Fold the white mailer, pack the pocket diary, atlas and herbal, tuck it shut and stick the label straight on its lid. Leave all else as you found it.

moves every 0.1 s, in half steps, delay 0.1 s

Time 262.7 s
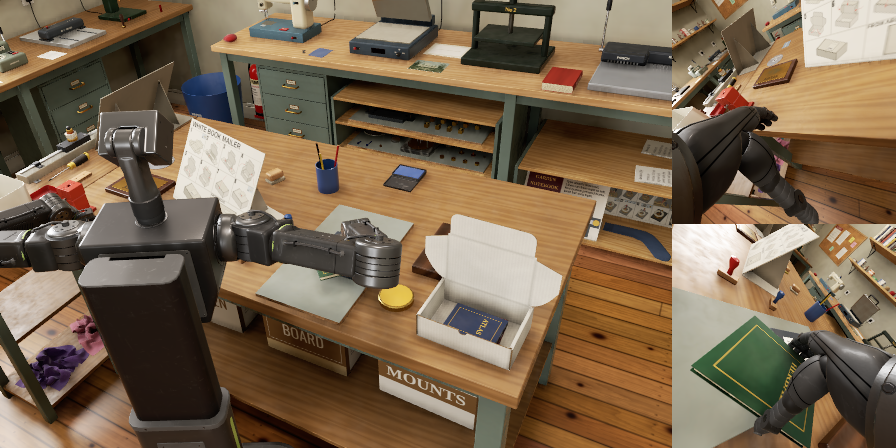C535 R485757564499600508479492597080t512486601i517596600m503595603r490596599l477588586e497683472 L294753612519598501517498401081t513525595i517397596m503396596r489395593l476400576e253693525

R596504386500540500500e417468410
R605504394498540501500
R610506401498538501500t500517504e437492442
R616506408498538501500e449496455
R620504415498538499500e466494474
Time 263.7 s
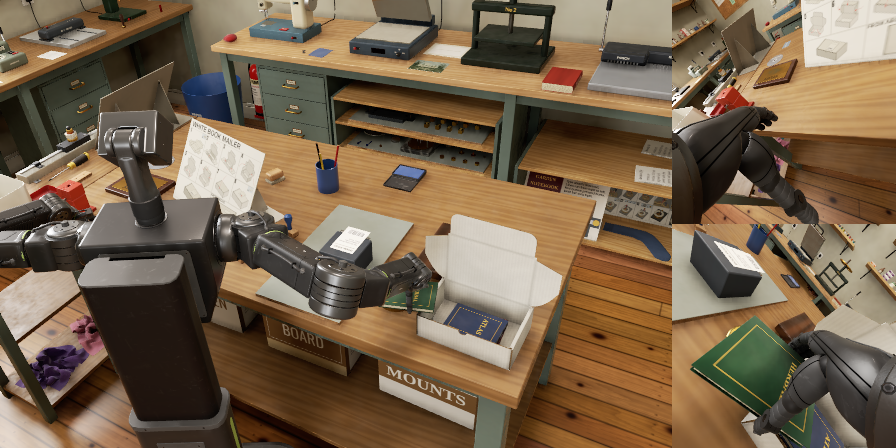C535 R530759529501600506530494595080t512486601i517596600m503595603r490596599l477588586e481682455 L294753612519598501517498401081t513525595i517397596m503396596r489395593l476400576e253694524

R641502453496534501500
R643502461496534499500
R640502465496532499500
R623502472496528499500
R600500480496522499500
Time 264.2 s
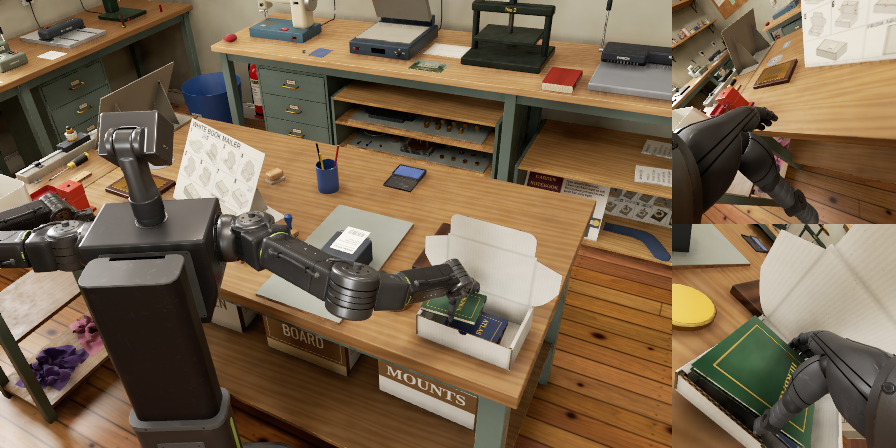C535 R557760520501600503550497587080t512486601i517596600m503595603r490596599l477588586e489688462 L294753612519598501517498401081t513525595i517397596m503396596r489395593l476400576e253694524

R563498488496514499500
R532498496498508499500
hold
hold
hold
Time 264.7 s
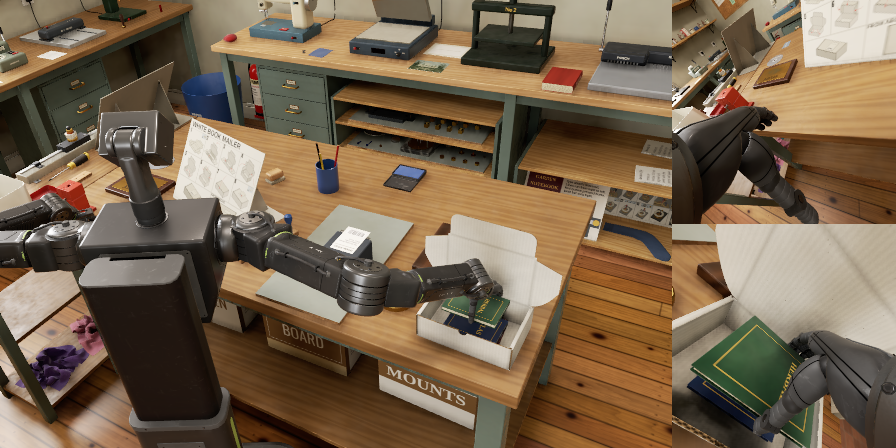C535 R565760519501600502555498583080t512486601i517596600m503595603r490596599l477588586e493690465 L294753612519598501517498401081t513525595i517397596m503396596r489395593l476400576e253694524

R500498500i500494503m500489502r500499500
hold
R501512502
R501538504
R501562504
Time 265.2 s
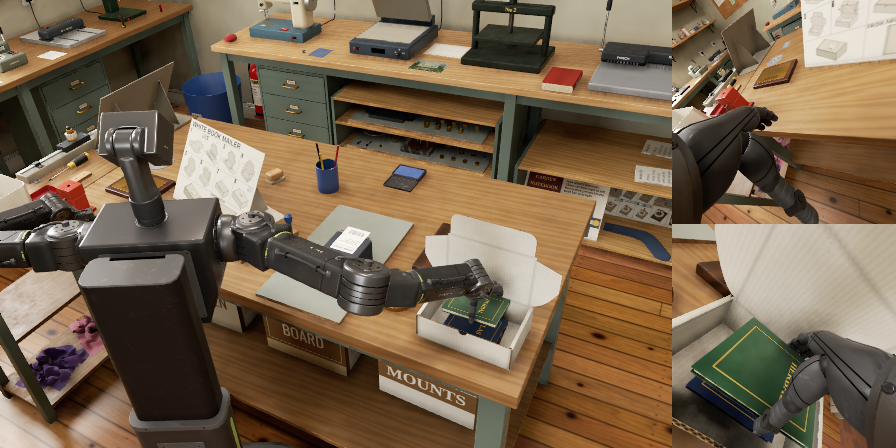C535 R565762519501600502556498583080t512486601i517596600m503595603r490596599l477588586e493691466 L294753612519598501517498401081t513525595i517397596m503396596r489395593l476400576e253694524

R501572504
R501568504500498500500
R501554502
R498538501
hold
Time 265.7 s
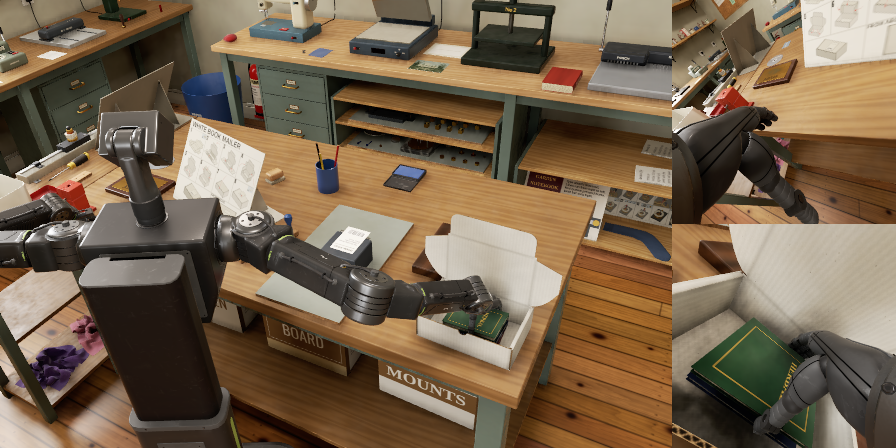C535 R566775520501600502555498584080t512486601i517596600m503595603r490596599l477588586e495700468 L295753612519598501517498401081t513525595i517397596m503396596r489395593l476400576e253694524

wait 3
Rt500512503i500495502m501492502r500499500
Rt500504502i500498501m500497501r500499500
Rt500499500i500501500m500501500r500501500
Rt500499499i500501499m500501499r500502499
Rt500499499i500502498m500502498r500502499l500502499
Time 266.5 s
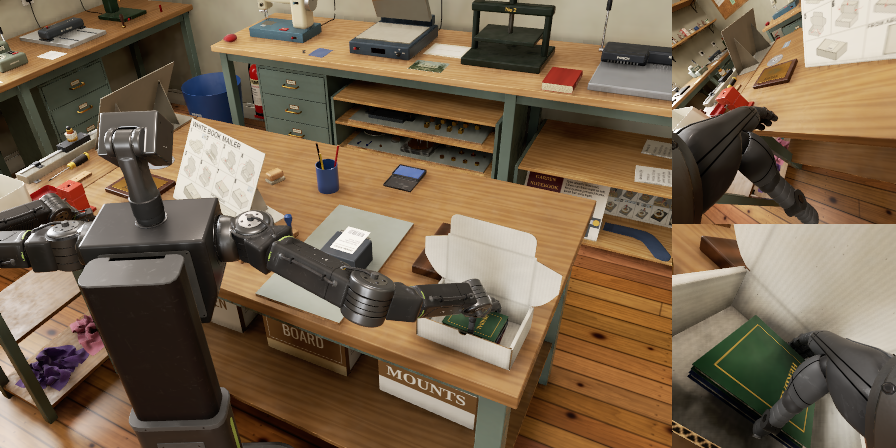C535 R565776520501600502555498584080t512483600i517598599m503597603r489597598l477588586e495700468 L294753612519598501517498401081t513525595i517397596m503396596r489395593l476400576e253694524

Rt498499499i500502498m500502498r500503498l500503498
Rt500496497i500506496m500507495r500506496l500506496
R500498500t500492495i500506496m501507494r500507495l500509492
Ri501503498m501505496r500504497
Rt501495497l499505496
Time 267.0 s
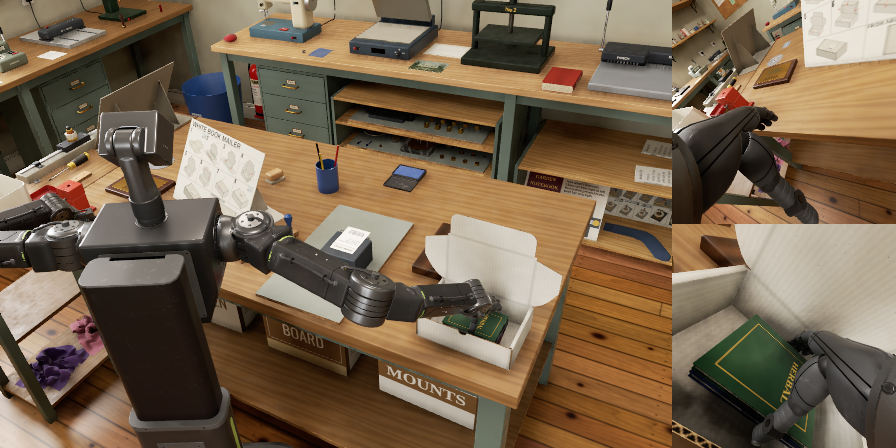C535 R565776520501600502555498584080t512476596i517604595m503604596r489604593l477595580e495700468 L294753612519598501517498401081t513525595i517397596m503396596r489395593l476400576e253694524

hold
R499490498l499503497
R499478498l499504496e502476499
R499448498e498460492
R498420501
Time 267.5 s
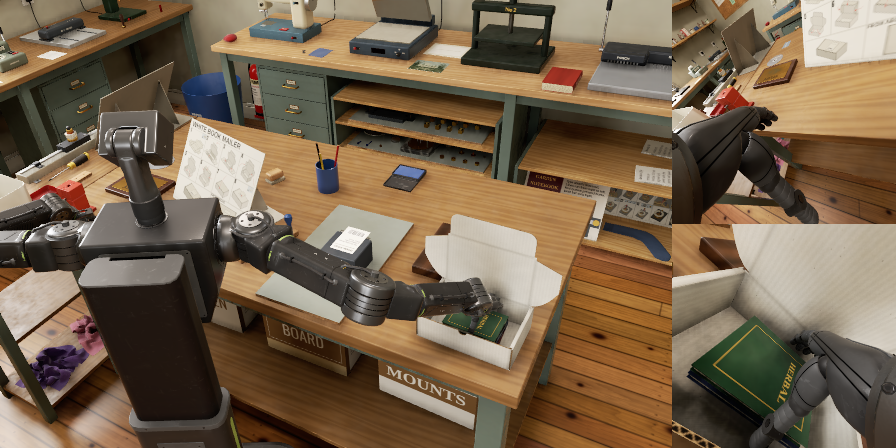C535 R566773519501600502555498584080t512475595i518604595m503604596r489604593l476599577e495698468 L295753612519598501517498401081t513525595i517397596m503396596r489395593l476400576e253693525

R498392501
R498372501
R499360498
R498354501
R498352501e481426492
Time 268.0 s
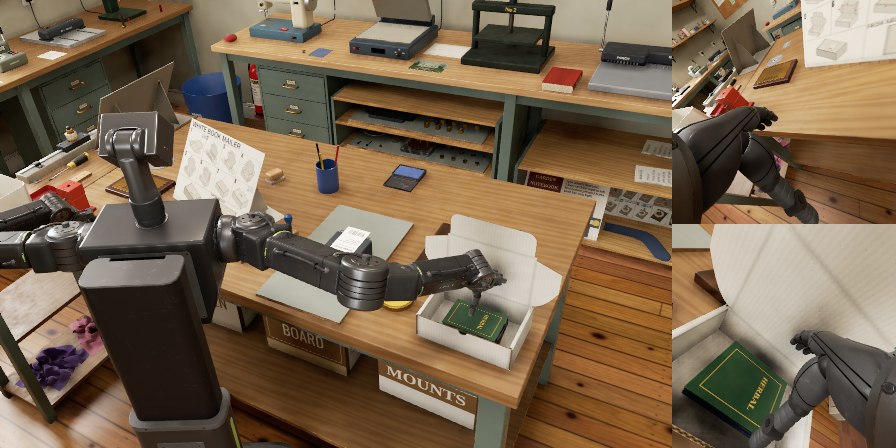C535 R565749519501600502555498584080t512475595i518604595m503604596r489604593l476600576e492684465 L294753612519598501517498401081t513525595i517397596m503396596r489395593l476400576e253694524

R498350501
R500352500
R500356500
R498374499
R498398499
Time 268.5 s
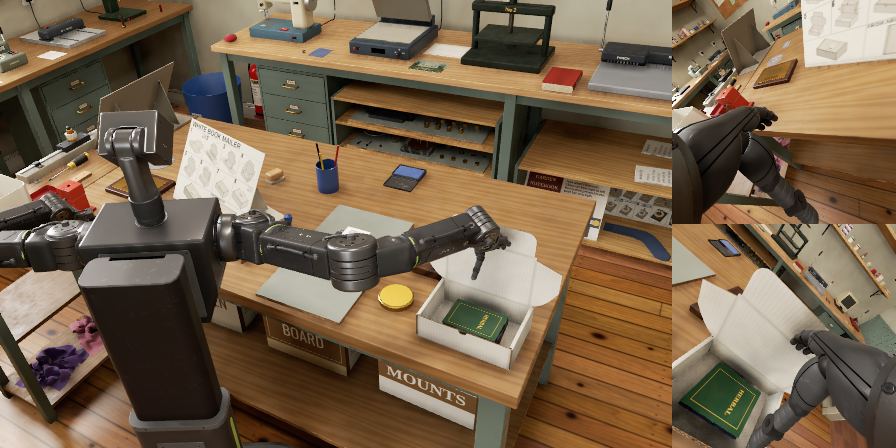C535 R565721520501600502555498584080t512474595i518604595m503604596r489604593l476600576e489672465 L294753612519598501517498401081t513525595i517397596m503396596r489395593l476400576e253694525

R498434499
hold
hold
hold
hold
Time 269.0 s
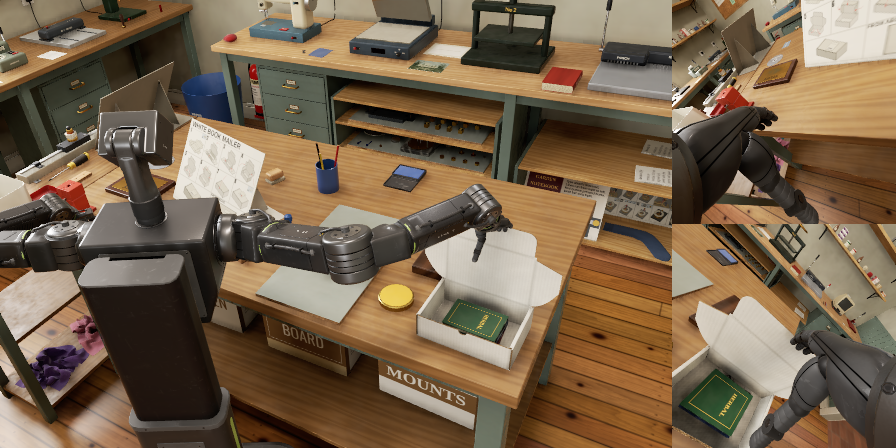C535 R565713520501600502555498584080t512475595i518604595m503604596r489604593l476600576e488669465 L294753612519598501517498401081t513525595i517397596m503396596r489395593l476400576e253694525

hold
hold
hold
R498498501
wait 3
R500496500e499488502 L500496500
R500482500e501474502 L500482500e500484500
R500464500e501458502 L500462500e500464500
R498446501e501446502 L498444501e499448498
R498436499e501440502 L498436499e499442498
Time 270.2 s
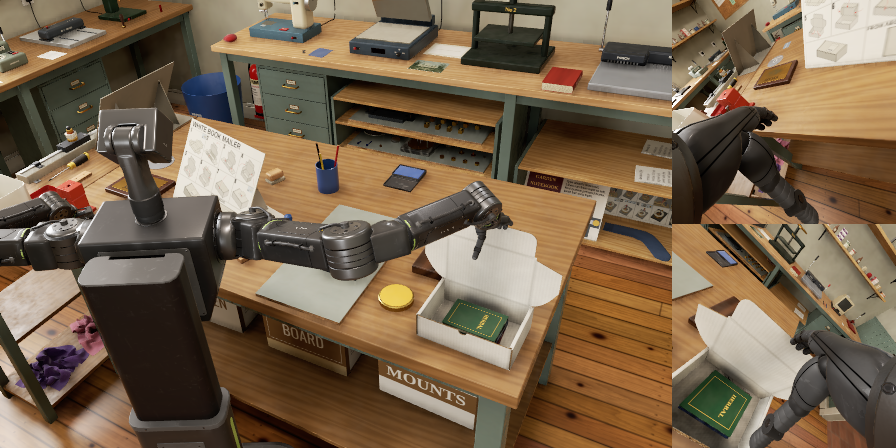C535 R565709520501600502555498584080t512474595i518604595m503604596r489604593l476600576e488664465 L295750612519598501517498401081t513525595i517397596m503396596r489395593l476400576e253689524

R498436499e501442502 L498438499e499444498
R499446498e500448500 L500448500e500448500
R500466500e502462499 L500468500e501460502
L500484500
hold
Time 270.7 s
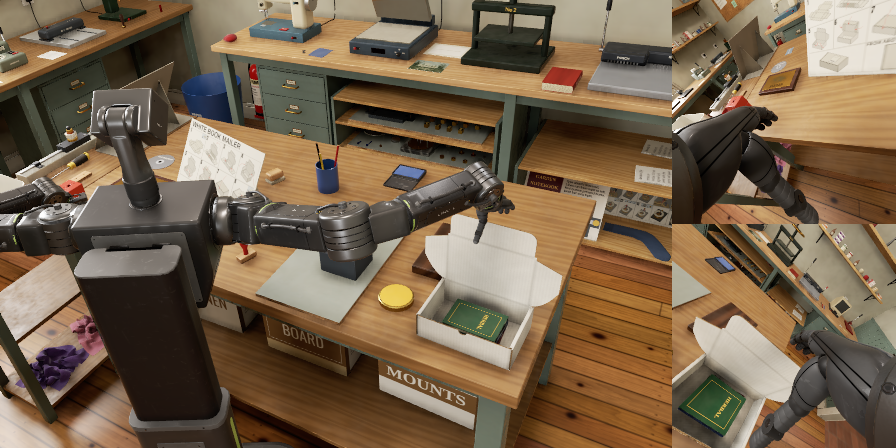C535 R565699520501600502555498584080t512475595i518604595m503604596r489604593l476600576e488655465 L294739612519598501517498401081t513525595i517397596m503396596r489395593l476400576e253680525

hold
hold
hold
B498497498
B496491494
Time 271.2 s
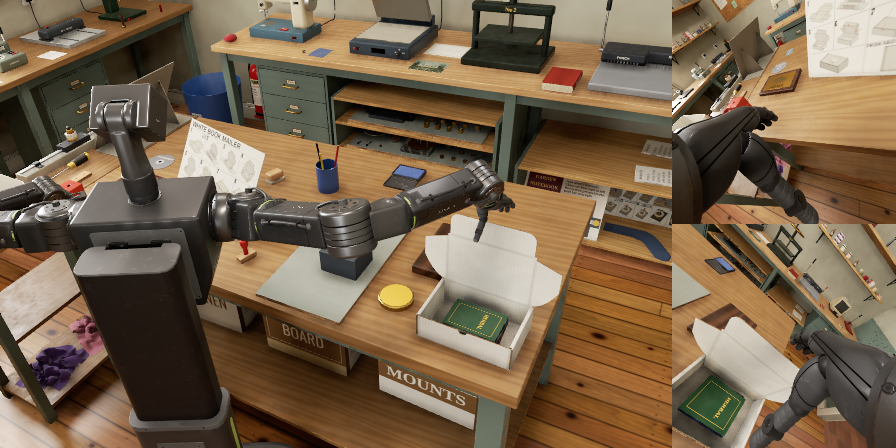C535 R565699519501600502555498583080t512474595i518604595m503604596r489604593l476600576e488654465 L295739612519598501517498401081t513525595i517397596m503396596r489395593l476400576e253680524

B492483490
B488476486
B484470481
B481464477
B479458473
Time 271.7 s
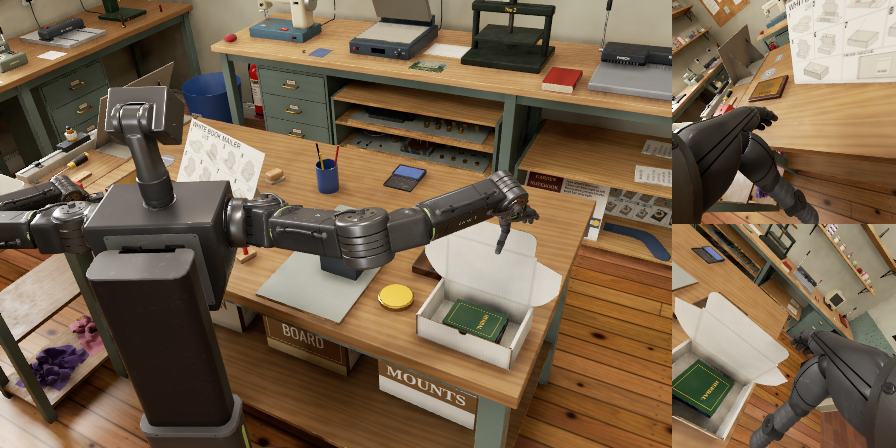C535 R579699502501600502560498580080t512474595i518604595m503604596r489604593l476600576e499654452 L314739610519598500511498401081t513525595i517397596m503396596r489395593l476400576e267680525

B476452470
B473448467
B470444465
B468440463
B467437461
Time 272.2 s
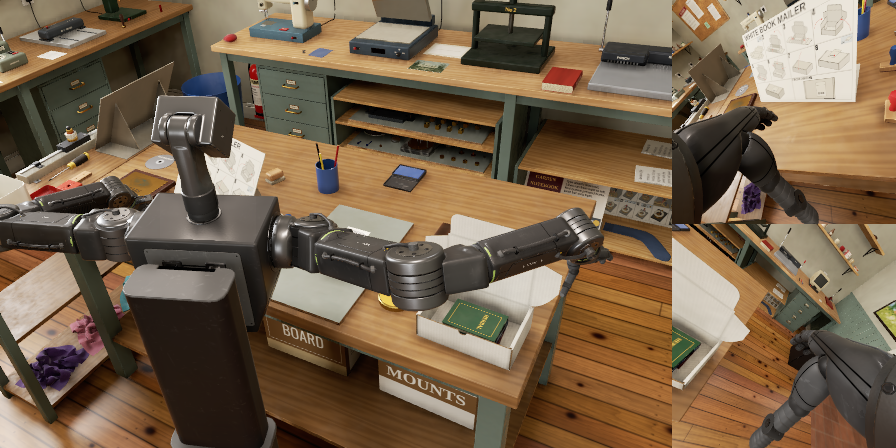C535 R605699462502600501569498572080t512475595i518604595m503604596r489604593l476600576e519654422 L355739601519598497499498400081t513525595i517397596m503396596r489395593l476400576e298680522

B466436460
B465435459
B465435458
B466435459
B466437460
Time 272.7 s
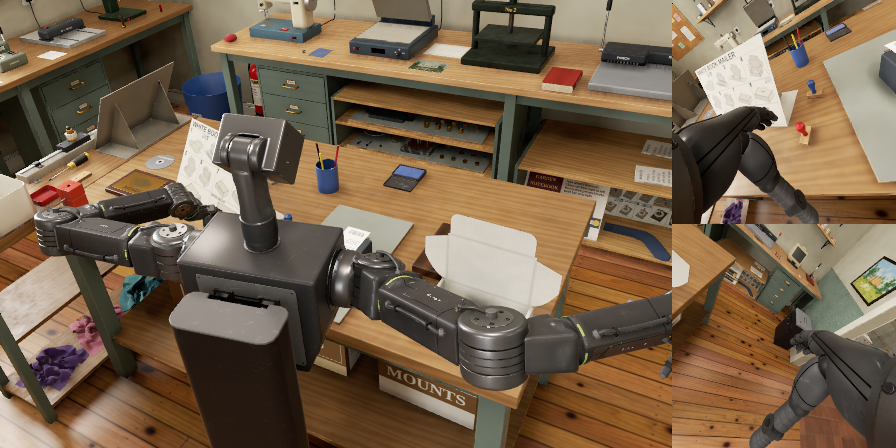C535 R629699408502600501579498561080t512474595i518604595m503604596r489604593l476600576e538654382 L403739583518598495484498401081t513525595i517397596m503396596r489395593l476400576e335680514

B467438461
B469441462
B471445465
B473449468
B476453471
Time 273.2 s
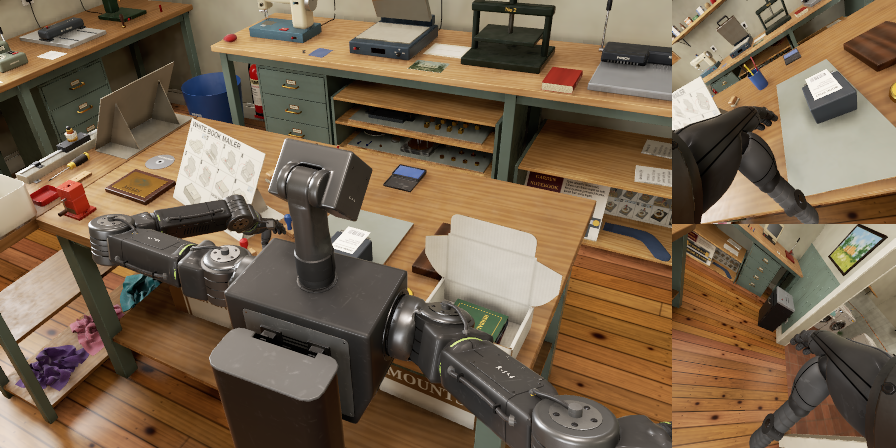C535 R644699357502600501586498550080t512475595i518604595m503604596r489604593l476600576e550654344 L443739561517598493471498404081t513525595i517397596m503396596r489395593l476400576e366680502

B479459474
B482465478
B486472482
B489478487
B493485491
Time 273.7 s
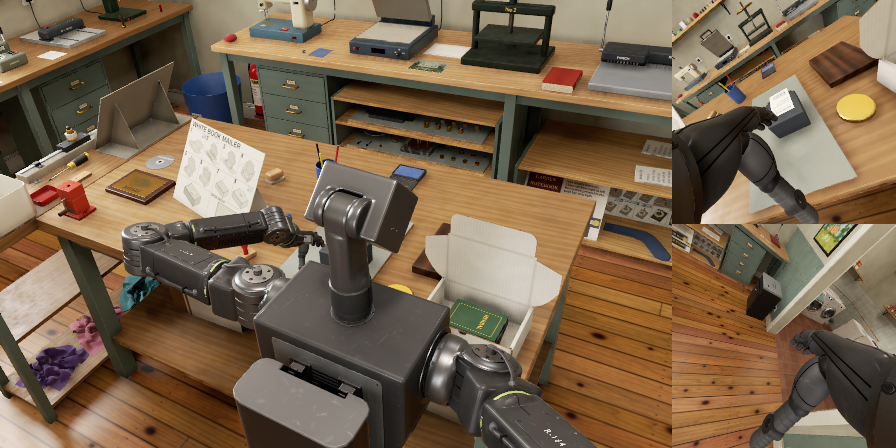C535 R649699328502600501590498543080t512474595i518604595m503604596r489604593l476600576e555654322 L465739546516598491464498407081t513525595i517397596m503396596r489395593l476400576e383680493

B496492495
hold
hold
hold
hold
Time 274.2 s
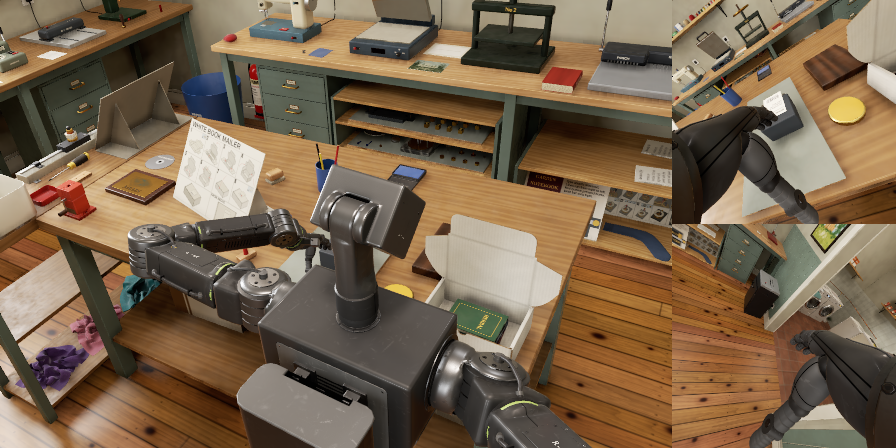C535 R649698325502600501590498543080t512474595i518604595m503604596r489604593l476600576e555654319 L466739545516598491463498407081t513525595i517397596m503396596r489395593l476400576e385680492

hold
hold
hold
hold
hold
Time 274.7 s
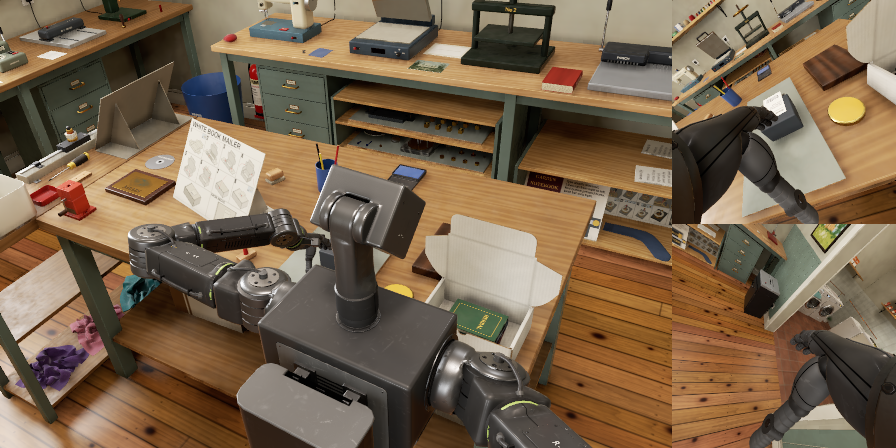C535 R650699325502600501590498543080t512474595i518604595m503604596r489604593l476600576e555654319 L467739545516598491463498407081t513525595i517397596m503396596r489395593l476400576e385680492

Lt500499500i500501500m500500501
Lt500496502i500504503m500503502r500501501
Lt502492505i500509506m500508505r500505504l500502502
Lt501488507i501511507m500509507r500507505l500506505
Lt499489506i500511506m500509506r500509506l500510508
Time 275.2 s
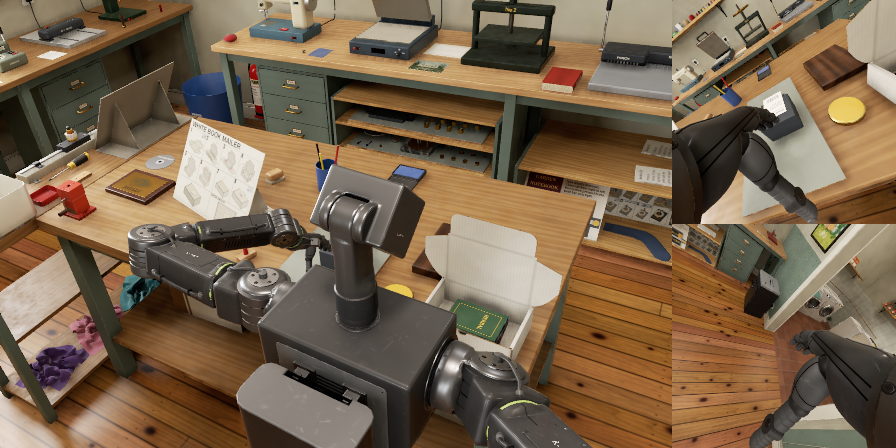C535 R650699325502600501590498543080t512474595i518604595m503604596r489604593l476600576e555654319 L467739545516598491463498407081t514518599i517404601m503402600r489399596l476403579e385680492

Lt500492504m500508505r500508505l500507505
Lr500508504l500505503
Lt500498501
hold
hold
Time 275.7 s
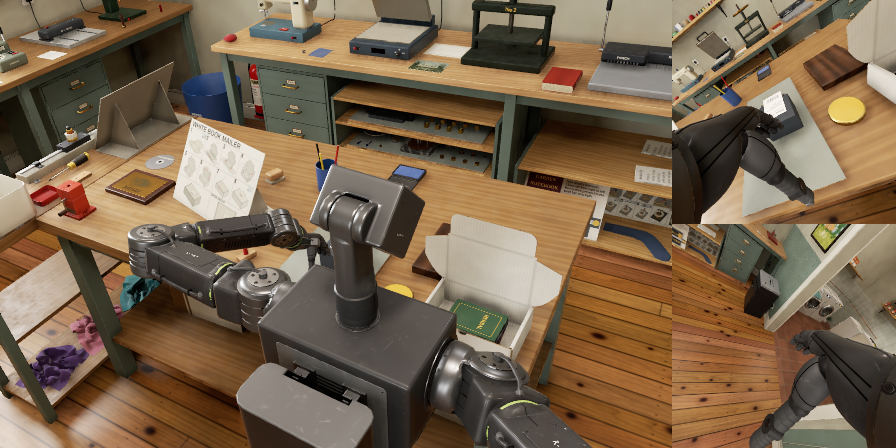C535 R650699325502600501590498543080t512474595i518604595m503604596r489604593l476600576e555654319 L467739545516598491463498407081t513510603i517411604m503410605r489410602l477415587e385680492

Rt500501500i500499501
Rt500504503i500495504m500497502r500499501
Rt501509506i500490507m500493505r500495504l500498502
Rt499512507i500488507m500488507r500491506l500494506
Rt502511506i500489506m500490506r500488507l500493507
Ri500494503m500492504r500490506l500491507
Rt500504501r500494503
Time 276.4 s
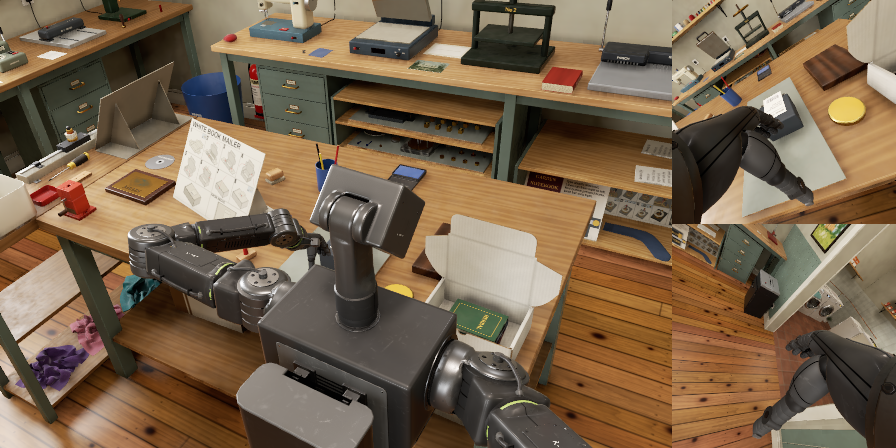C535 R650699325502600501590498543080t513487602i518591603m504593604r489594600l476594582e555654319 L467739545516598491463498407081t513510603i517411604m503410605r489410602l477415587e385680492

hold
Rt499503501i500499500m500498501l500498501 Li500502501m500501500r500502500l499500500
R506502517500498500500t499510501i500494501m500493500r500494500l501495503 L504502501499500498500t500494501i500509501m500507500r500507500l500506503
R517508543502496499500t500515501i500489501m500487500r500488500l501491505 L513506503499498496500t500489501i500514501m500512500r500512500l500511504
R530516577504492499500t500514501i500490500m500488500r500488500 L524512504498498492500t500488501i500512500m500512500r500513500l500511503
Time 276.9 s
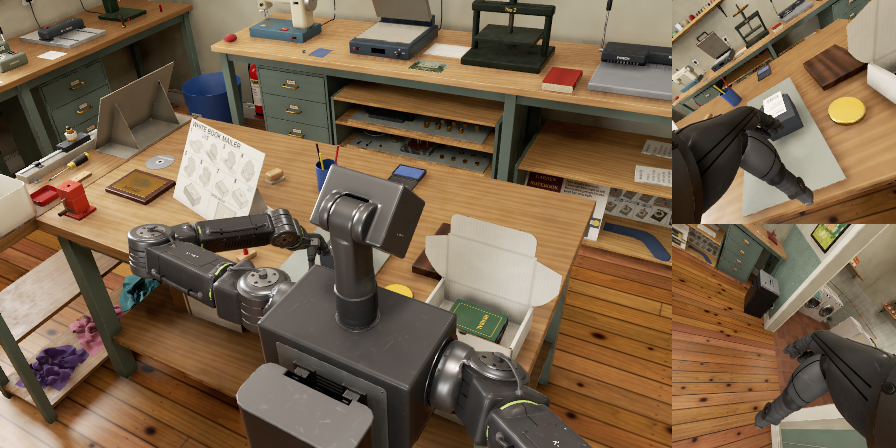C535 R650699326502600501590498543076t513495604i518583606m504586605r489587602l476586587e556654320 L467739545517598491463498407079t513507604i517417606m503414605r489414602l477419589e386680493

R542522607504490499500t500510500m500487500r500488500l500492504 L533516508499496488500t500488500i500510500m500512500r500513500l500510502
R547526626506488498500t500504500i500493499m500495500r500495500l500491502 L542520510498496484500t500489500i500510500m500512500r500513500l500506500
R548528636506486498500t500503500i500497500m500495500r500495500l500496501e563496527 L548522510497494482500t500489500i500505500m500511500r500506500l500504500
R545528639506486498500i500496500m500497500r500496500l500496500 L553524511497494480500t500495500i500504500m500505500r500505500
R539526641506486498500t500503500i500499500m500498500l499500499 L554524509496494478500t500496500i500502500m500503500
